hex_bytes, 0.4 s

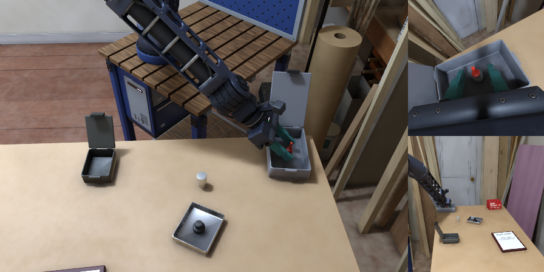R 223 680 608, 72 66 -20, -27 0 -96, 46. Camera 718, 0 72 69, 100 0 0

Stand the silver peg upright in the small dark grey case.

7D18DB5C161C8019A9948
